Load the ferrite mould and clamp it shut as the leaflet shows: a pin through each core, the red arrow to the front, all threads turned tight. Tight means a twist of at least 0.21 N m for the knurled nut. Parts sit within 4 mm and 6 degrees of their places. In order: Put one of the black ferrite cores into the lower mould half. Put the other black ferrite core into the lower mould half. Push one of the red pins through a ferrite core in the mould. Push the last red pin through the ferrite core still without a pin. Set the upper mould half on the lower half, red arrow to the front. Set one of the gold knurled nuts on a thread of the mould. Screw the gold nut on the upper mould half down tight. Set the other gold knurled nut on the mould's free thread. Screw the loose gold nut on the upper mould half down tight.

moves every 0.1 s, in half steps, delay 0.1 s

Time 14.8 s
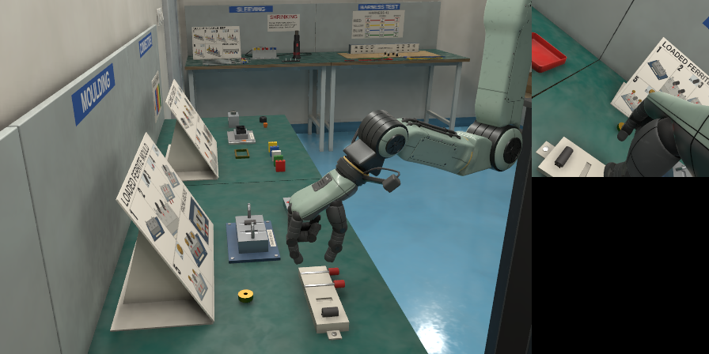C520 R523618466499600501401499489024t520526649i520586650m508553589r487548580e623580521

R520524456
R512532472
R508536484
R505538491
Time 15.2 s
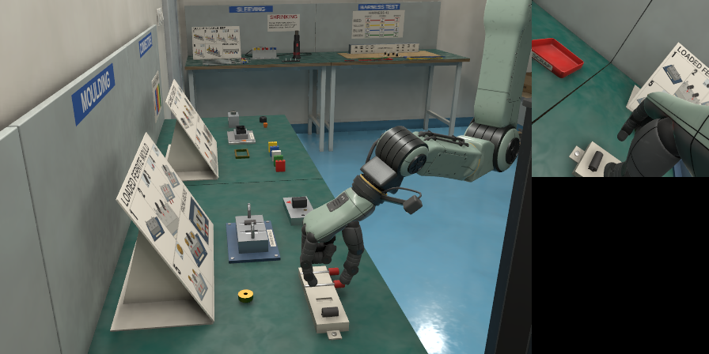C520 R528623455499600501401500489024t520526649i520586650m508553589r487548580e621580519

R503538495
R501540498
R500538500
R500530500
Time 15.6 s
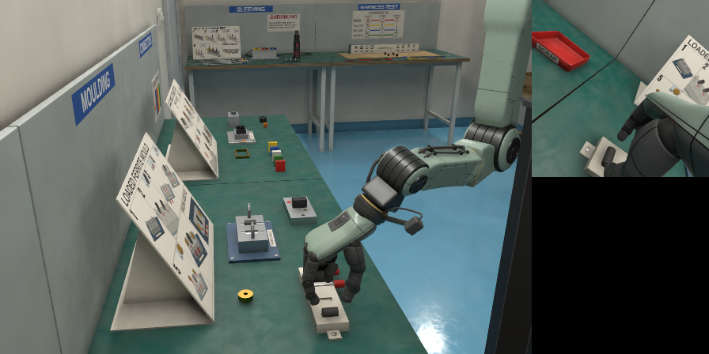C520 R529631454500600500401500489024t520526649i520586650m508553589r487548580e622580520

R500518500
R500508500
hold
hold
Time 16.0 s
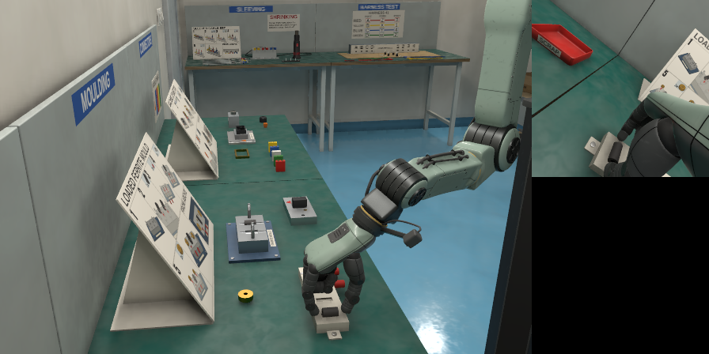C520 R529636454500600500401500489024t520526649i520586650m508553589r487548580e622580520

Rt500501500i500498500
Rt500504500i501494500
Rt500504500
Rt500504500i501494500
Rt499504500i500495500
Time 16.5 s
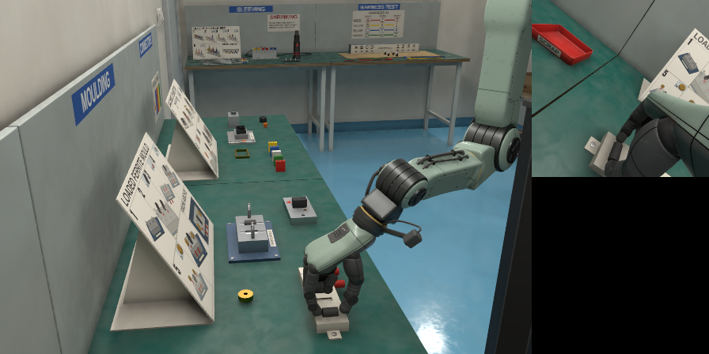C520 R529636454500600500401500489018t520530648i521580650m508553589r487548580e622580520

Ri500495500
Rt500504500i500494500
Rt500502500i500496499
Rt501506499i501494498m500500497r500500497
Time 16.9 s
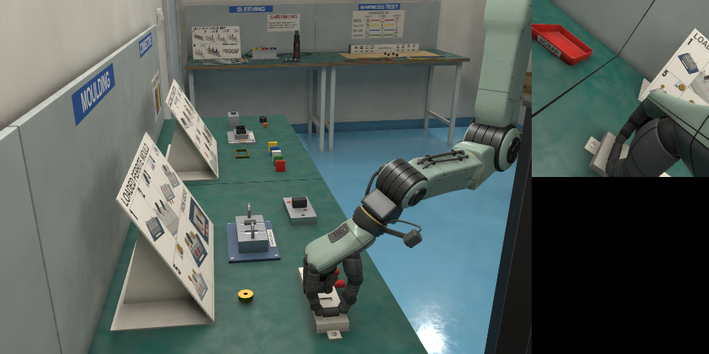C520 R529636454500600500401500489014t519532649i520576651m508553589r487548580e622580520

Rt501510497i501490496m500499496r500500496
Ri501491497m500500496
R500492500t501512497i501490497m500500496r500500497
R500482500m500500496r500500497
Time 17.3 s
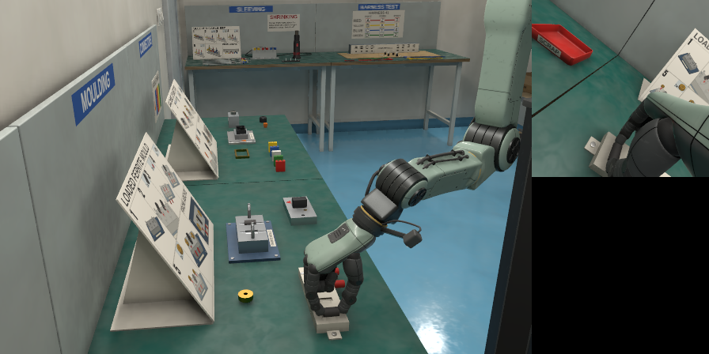C520 R529636454500600500401500489012t519533648i521575650m508553585r487548576e622580520

R500470500t501511498m500500496r500500497
R500458500m500500496r500501497
R500448500m500500496r500501497
R500444500
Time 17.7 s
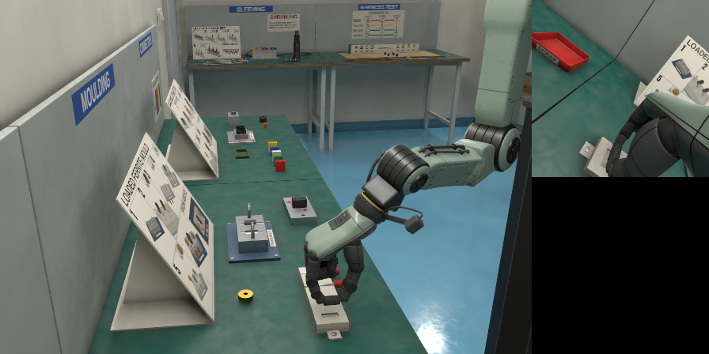C520 R529628454499600500401499489012t519533649i521575650m508553580r487549572e622580520

R500450500m500501497r500501497
R500460500
R500472500
R500484500r500502499
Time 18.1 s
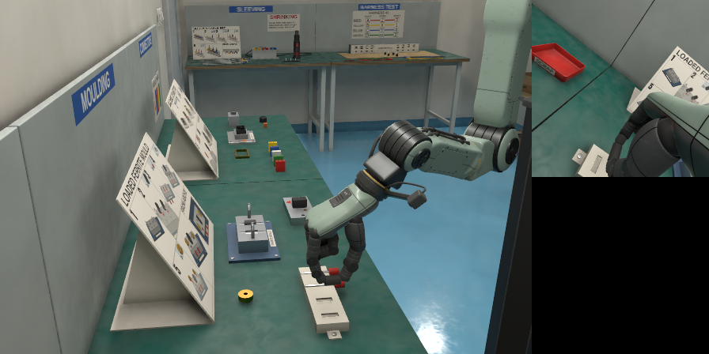C520 R529618454499600500401499489013t519533649i521575650m509554576r487550569e621580519

R500494500
hold
hold
B499500500
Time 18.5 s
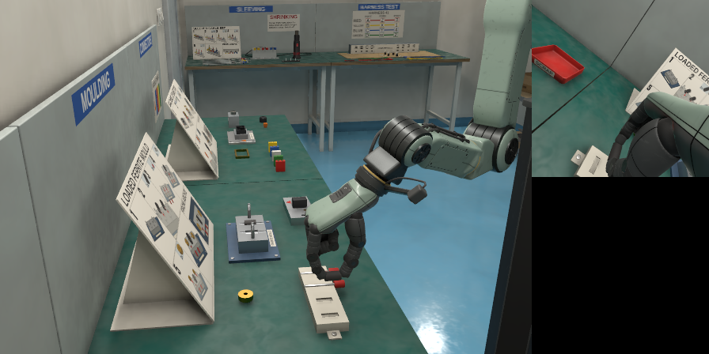C520 R529617454500600500401500489013t519533649i521575650m509554576r487552568e620580518

B491500500
B478500500
R504496500500500500500 B468500500
B467500500
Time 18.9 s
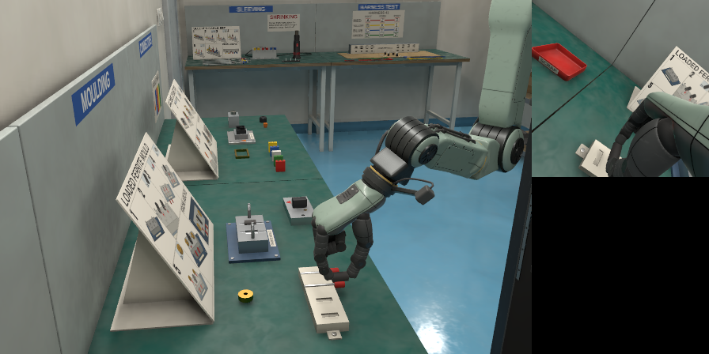C520 R534617455500600500401500489013t519533649i521575650m509554576r487552568e625580519

B474500500
B488500500
hold
hold
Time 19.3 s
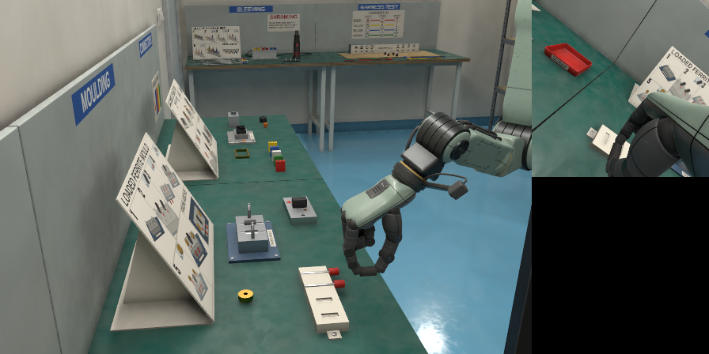C520 R545616456499600500401499489013t519533649i521575650m509554576r487552568e635580521

hold
hold
hold
hold
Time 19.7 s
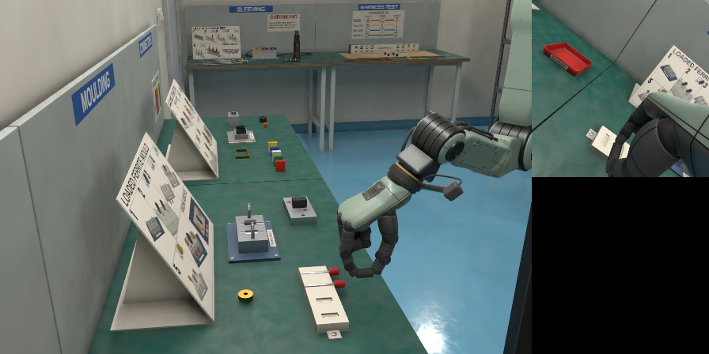C520 R544616456500600500401500489013t519533649i521575650m509554576r487552568e635580520

hold
hold
hold
R497498510
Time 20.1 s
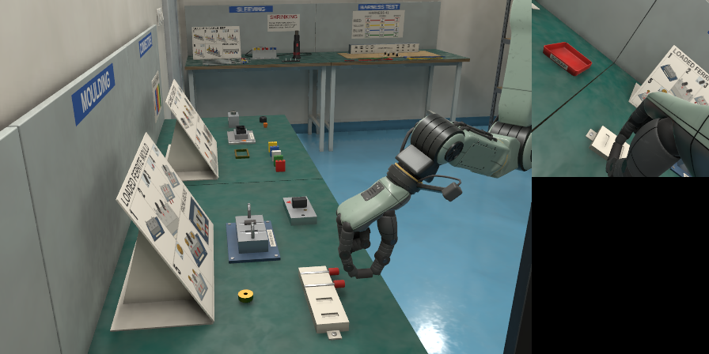C520 R544617456500600500401500489013t519533649i521575650m509554576r487552568e635580520

R489500519
R477500530499500502500
R467500543
R458500559501500503500
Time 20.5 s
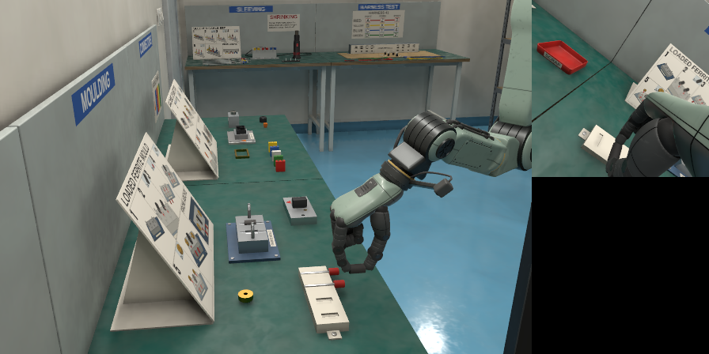C520 R540617461499600500401499489013t519533649i521575650m509554576r487552568e635580521

R450498570500500504500
R445500576500500504500
R442500580500502504500
R441500581501502505500
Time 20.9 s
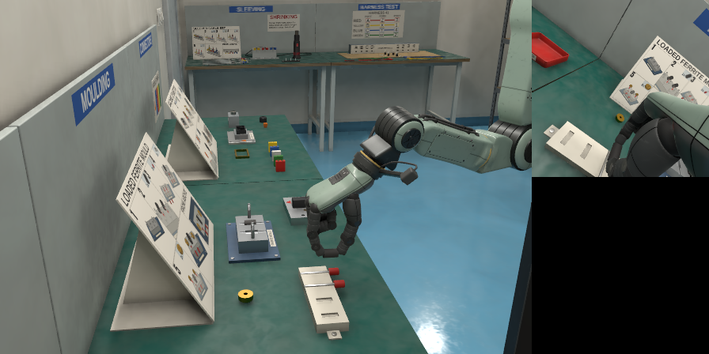C520 R529617477497600499401497489013t519533649i521575650m509554576r487552568e635580522

R442500580501500505500
R441498579501500505500
R440498580501502505500
R441500581500502504500
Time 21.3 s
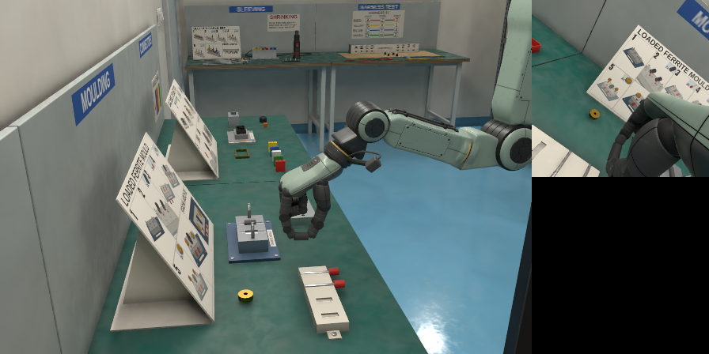C520 R516616495494600499401494489013t519533649i521575650m509554576r487552568e631580522

R442498580500500504500
R442500580501500505500
R442500580501500505500
R442500580501500505500t502512497i501491498m500500499
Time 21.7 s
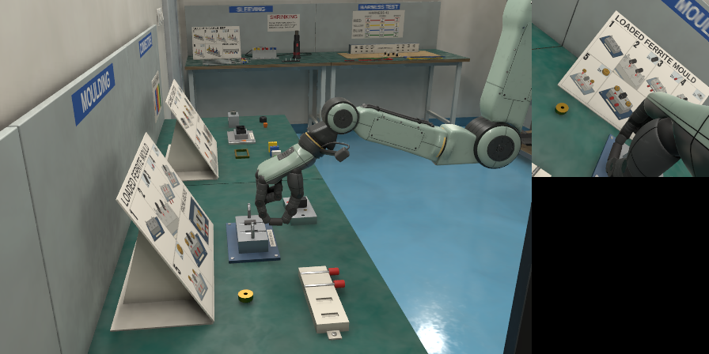C520 R503617513491600499401491489013t519533649i521575650m509554576r487552568e623579523

R445502576501502505500
R457512560500502504500
R470526542
R484536523
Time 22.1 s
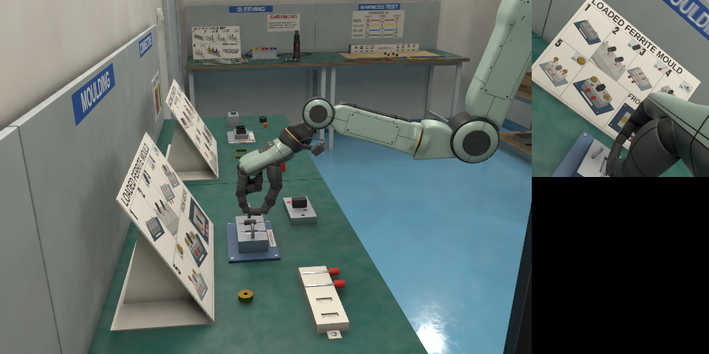C520 R492619528489599498401488489012t520534648i521577650m509554575r487552568e613577527

R493536508
R499528502
R500518500
R500510500
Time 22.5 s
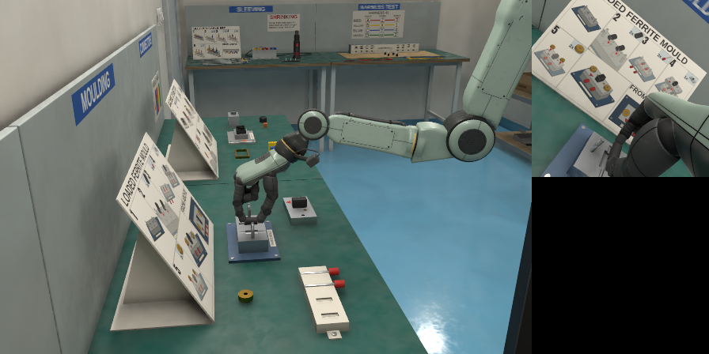C520 R490626530488599499401488489012t520534648i521577650m509554575r487552568e611576527

hold
hold
hold
R499506497
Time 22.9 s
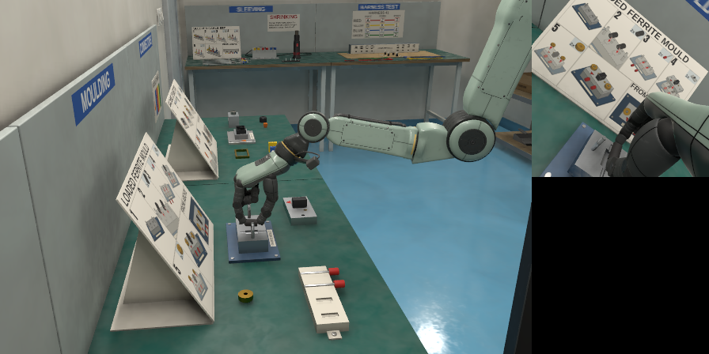C520 R490626530488599499401488489012t520534648i521577650m509554575r487552568e612576527

R497514498
R497518498
R498516499
R503510499t501510498i502489497
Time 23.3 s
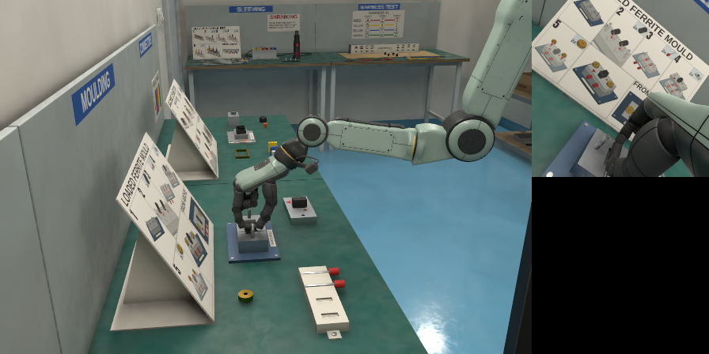C520 R490630530488599499401488489012t520534648i521577650m509554575r487552568e611576527

R506506501
R506504501501500494500
R500504500501500487500
R496504500502500485500
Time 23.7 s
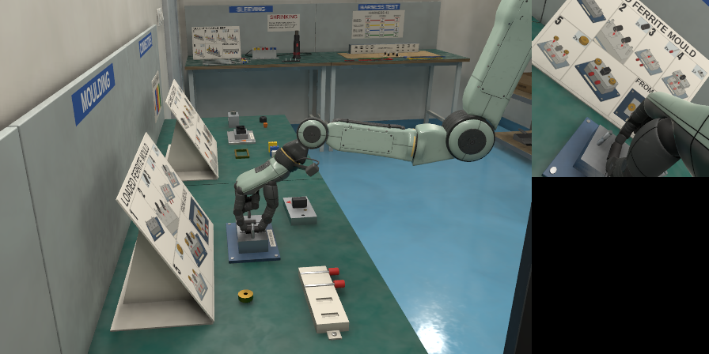C520 R491631530491600499401491489012t520534648i521576650m509554575r487552568e611576527

R496504500502500485500
hold
hold
R501502498501500498500
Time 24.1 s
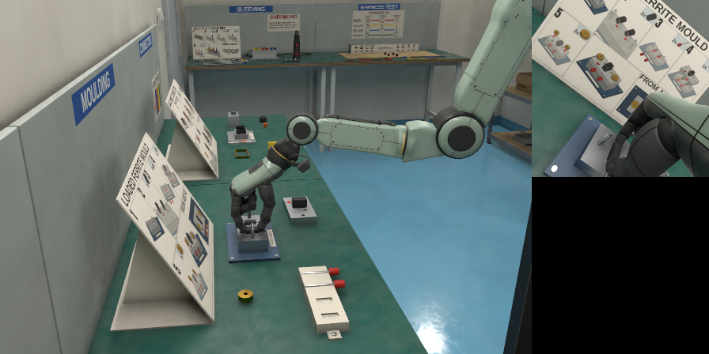C520 R490631530499600500401499489012t520534648i521576650m509554575r487552568e606574528

hold
R500502500
Rt501508498i501492498
Rt500503499i500497499
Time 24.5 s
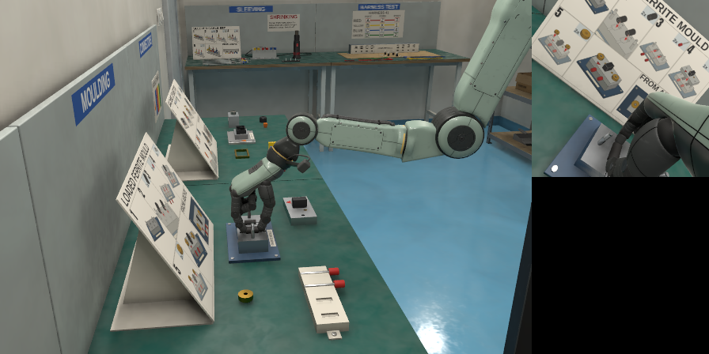C520 R490631530500600500401500489012t520534648i521576650m509554575r487552568e605574528

Rt500499500i500501500
hold
Ri500501500
Rt500499500i500502500
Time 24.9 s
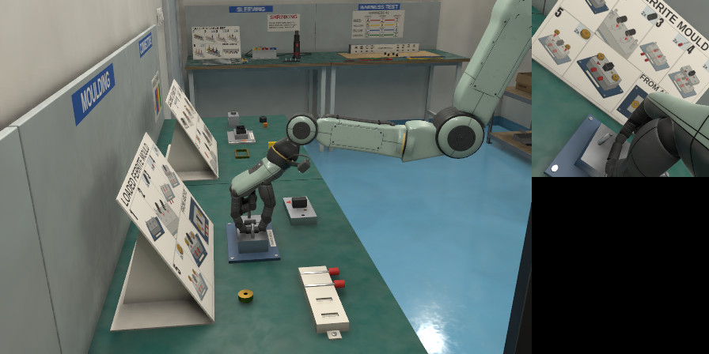C520 R490631530500600500401500489015t520532649i521577650m509554575r487552568e605574528

Rt500497500i499504500
Rt500493500i499509500m500499504r500498503
Rt500492500i498510500m500499507r500497507
Ri499509500m499501508r500497508
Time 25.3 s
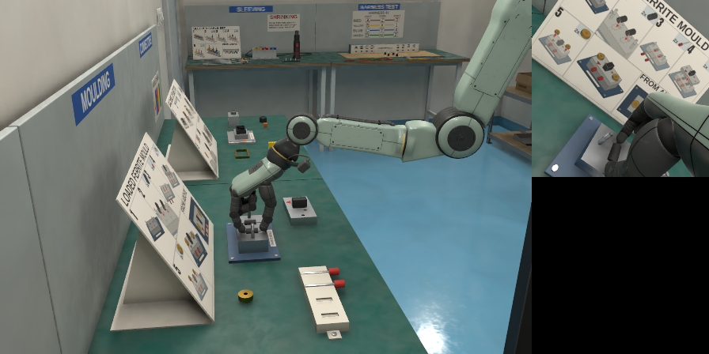C520 R490631530500600500401500489022t520527649i520582650m509553578r487551570e605574528

R500500500t500498500i499506500m499500507r500499507
R500498500t500502500m500500503r500500505
R500494500t500503500m500500503r500500503
Ri500498500m500500503
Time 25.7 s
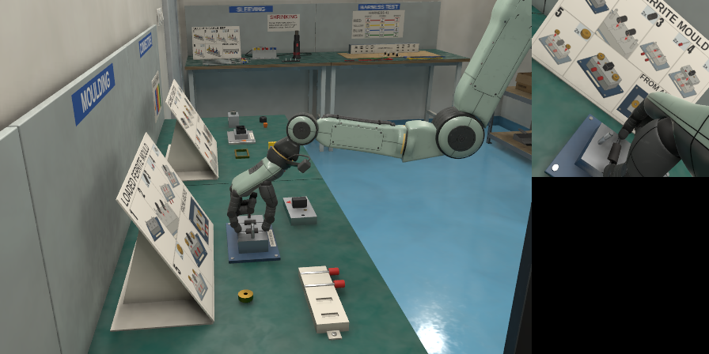C520 R490631530500600500401500489028t520525649i519590650m508553585r487549579e605574528

Ri500496500
Rm500500502
Rm500500502
R498498499t500501500
R500490500t500504500i501496500
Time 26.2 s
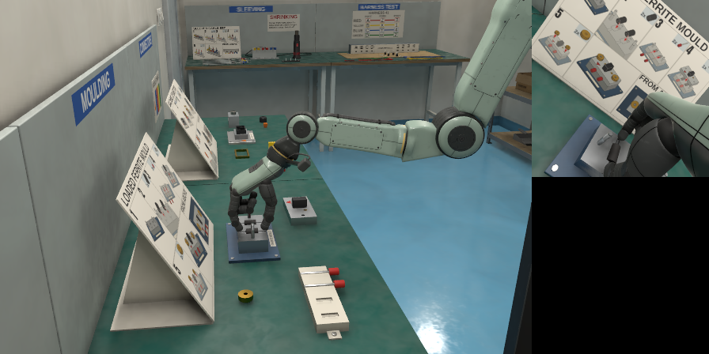C520 R490631530500600500401500489025t520526649i519587650m508553589r487549579e605574528

R500478500
R507468497497506501500t500504500i500496500
R515464490496514502500t500499500i499500500
R530474478494528506500t500503500i500497500m500500499
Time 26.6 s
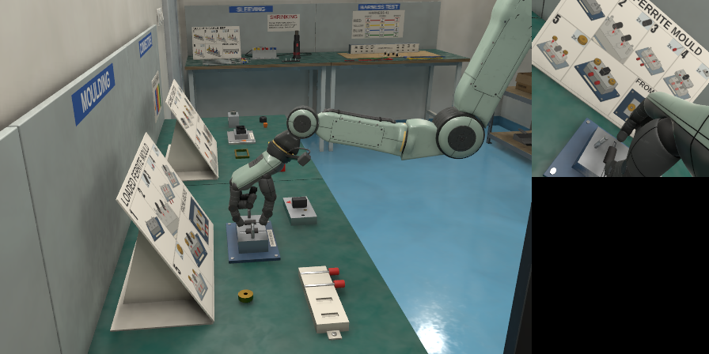C520 R491626530500600500400500491019t520530649i520583650m508553590r487549579e606574528

R544488466491540506500t500501500i500499500m499500500
R551496463490546508500t500501500i500499500m500500501
R551500463490548508500t500504499i500496499m500500499r500500499
R548502463490546508500t499500500i500498500m501500500r500500501
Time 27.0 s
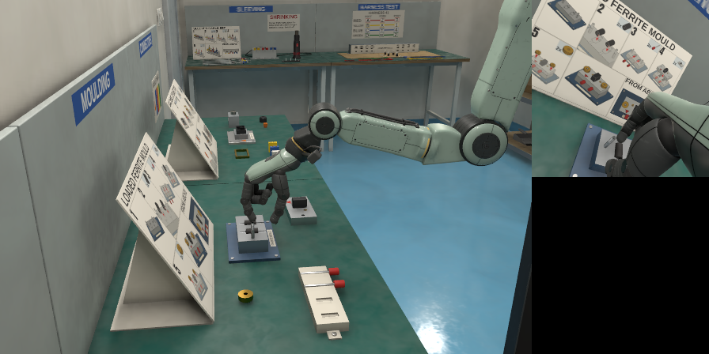C520 R499622523493600495402495519017t520531649i520582650m508552589r487549579e619578524

R546502462490544508500t500503500i500498500r500499500
R548502463489544507500t500506499i500495499m500500497r500500497
R548502463489544507500t500499500i500501500m499500501r500500501
R548502463490544508500i500502501r500500501
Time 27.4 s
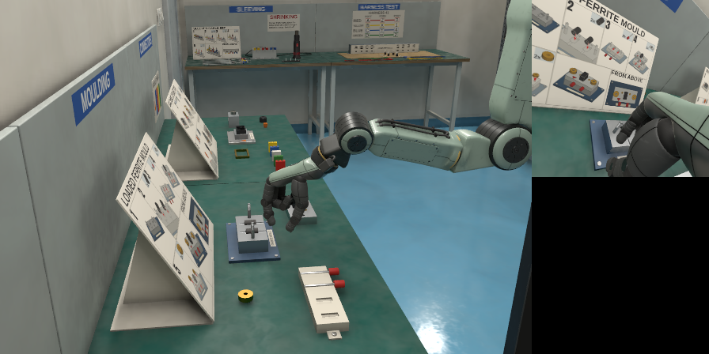C520 R509622515484598491415491552011t520535648i520579649m508552588r487548578e631579522

R548502463490546508500r500500502
R549504462489548507500
R550504460489548507500
R551504458489548507500
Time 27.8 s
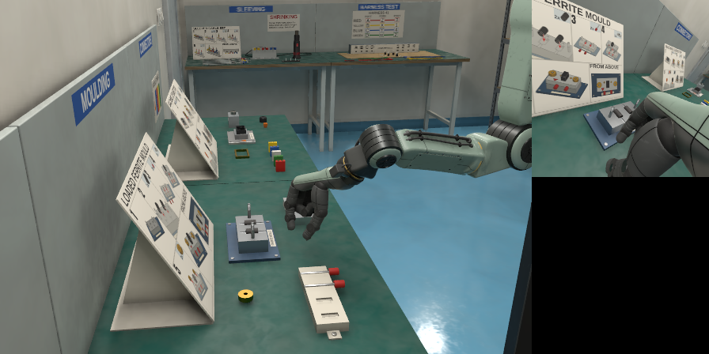C520 R519622507473596490440491579015t519532648i521581650m508552590r487548580e636580523

R551504458490548505500
R549510462490546505500
R543518463490542505500
R536526468491534504500
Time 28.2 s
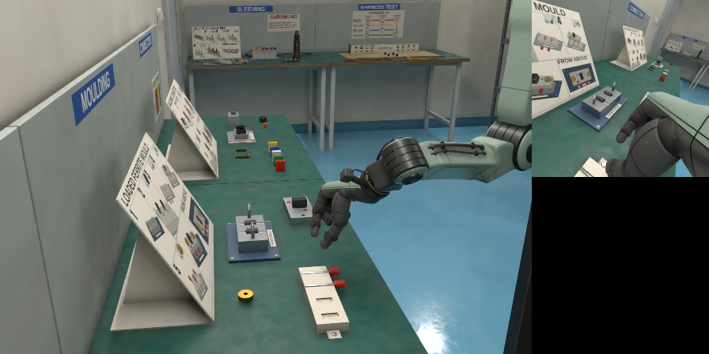C520 R530623498463593495473495596016t519532648i521581650m508552590r487548580e634580521

R525530478493524500500
R517534487496516500500
R511536490497510498500
R506538494498506499500
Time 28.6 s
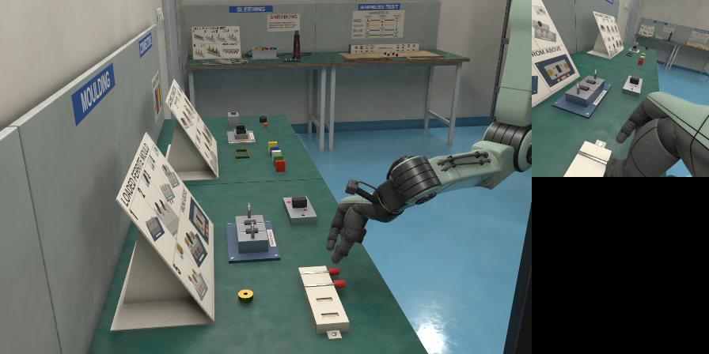C520 R536629493459591498493499600016t519532648i521581650m508552590r487548580e632579518

R502538497
R503534499
R502524501
R500514500498500499500
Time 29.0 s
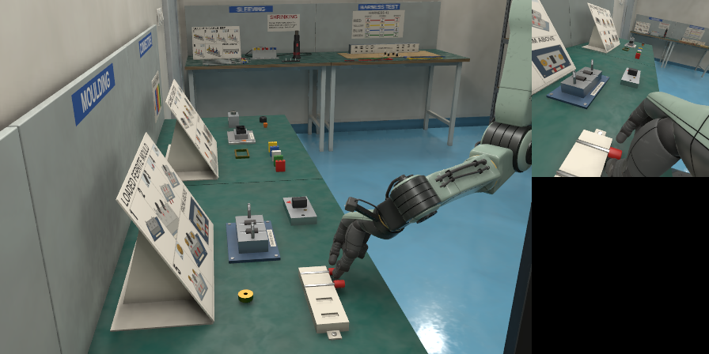C520 R537637492459591499496499600016t519532648i521581650m508552590r487548580e631579518

R500506500
hold
hold
Rt500501500i500497500
Rt500505500i500494500
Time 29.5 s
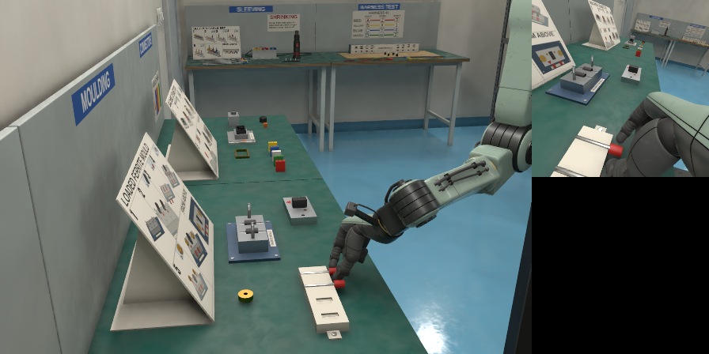C520 R537639492459591498496500600016t519532648i521581650m508552590r487548580e631579517

Ri500494500
Rt500504500i500493500
Rt500503500i501494500
Rt500503500i501493499
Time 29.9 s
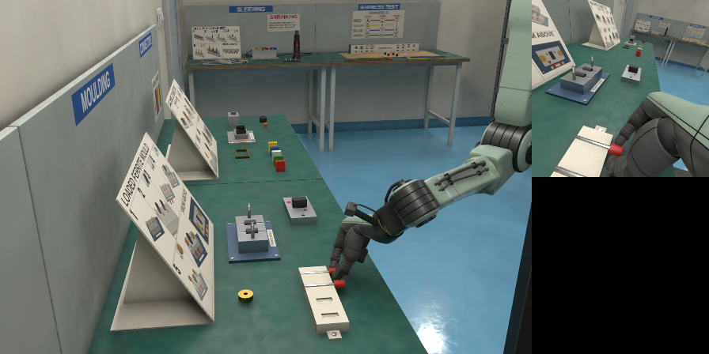C520 R537639492459591498496500600007t520537648i521573651m508552590r487548580e631579518

Rt500504500i500498499
Rt500504500
Rt500501500i501496499
Rt501506498i502490498m500500497r500500498
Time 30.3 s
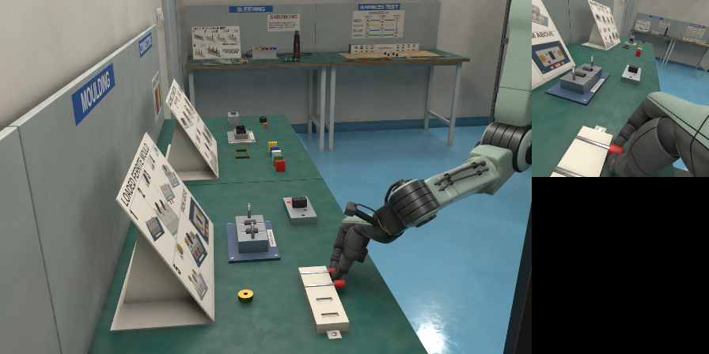C520 R537639492459591498496500600003t519540649i521572650m508552590r487548580e631579518

Rt501511496i502484495m500499496r500500496
Rt501514495i502483494m500500496
Ri503483494m500500496r500500496
R501490498m500500496r500500497
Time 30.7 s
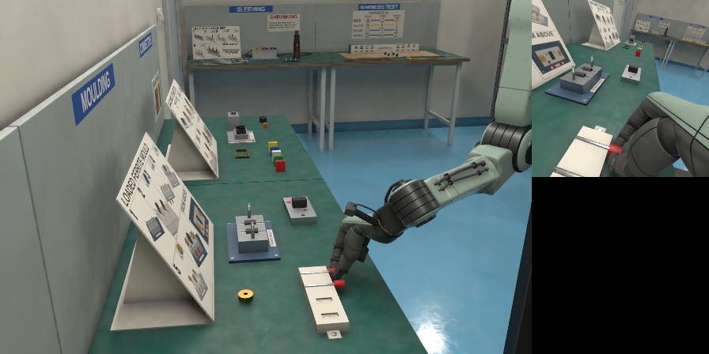C520 R537639492459591498496500600001t520541648i521570650m508552586r487548576e631579518

R500478500m500500496r500500497
R499462502m500500496r500501497
R497450510
R488450528t502515496i502485495m501500496r500501497
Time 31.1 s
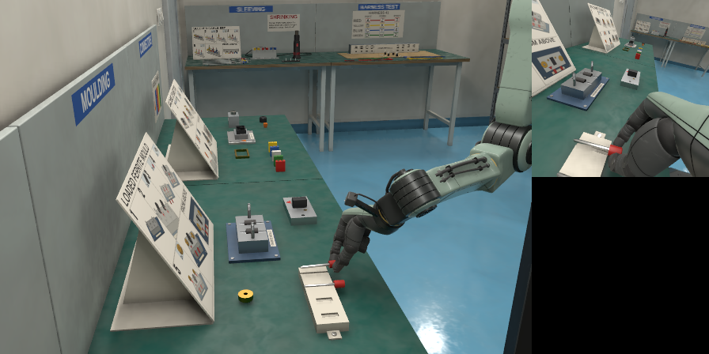C520 R537633493459591498496500600001t519540648i522569650m508552581r487549572e631579518

R477458549
R468474572501502498500t503515496m500501497r500501497
R460490590
R457498598502502501500
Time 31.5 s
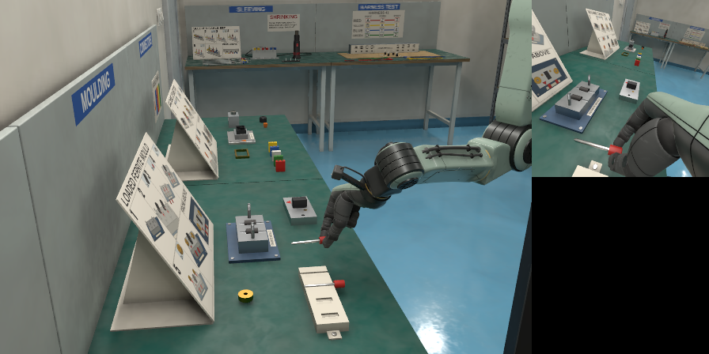C520 R531625505461592498496501600002t519540648i522569650m508553577r487550568e632580520

R457502598502502501500m500501499r500501499
R457500598502502501500
R457500598502502501500
R460500593502502501500
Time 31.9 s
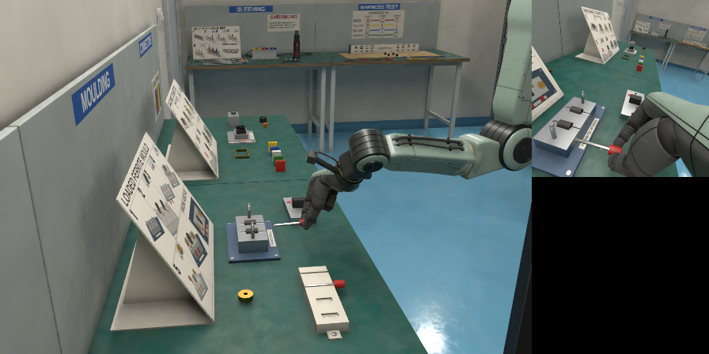C520 R522625527461592498497501600002t519540648i522569650m508554576r487551567e632580522

R463502585
R472510562502502501500
R484522537
R492522516
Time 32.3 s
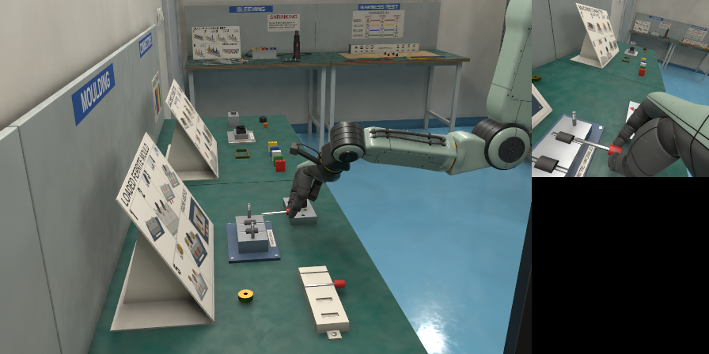C520 R515627544462592498498501600002t519541648i522569650m508554576r487551567e628579523

R497518505
R500510500502502501500
hold
hold
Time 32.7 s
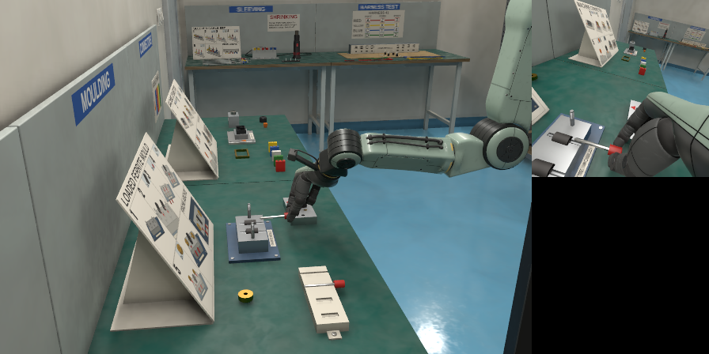C520 R515630545461592500499500600002t519541648i522569650m508554576r487551567e627579523

R499508502
R499514502
R497514501
R496512500
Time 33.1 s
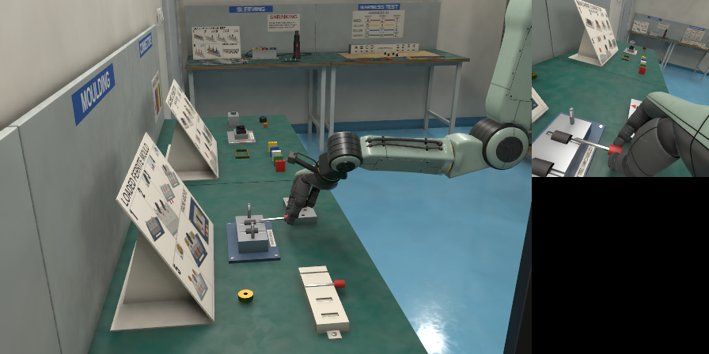C520 R514632545461592500499500600002t519541648i522569650m508554576r487551567e627579523

R491508499
R488502500
R487500499
R485500498
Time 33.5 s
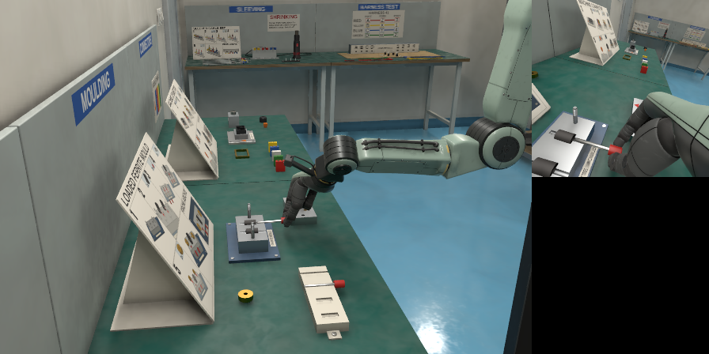C520 R512633545461592500499500600002t519540648i522569650m508554576r487551567e625579522

R479500497
R473500495499500502500
R470500496501500503500
R472500497501500503500
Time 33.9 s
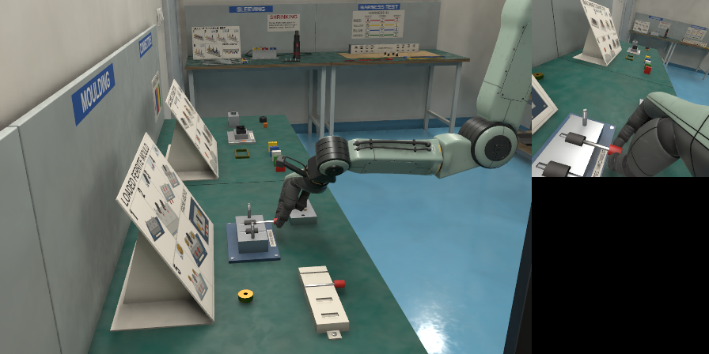C520 R507634544460592499499500600002t519540648i522569650m508554576r487551567e620578522

R478502498
R482500499499500502500
hold
hold
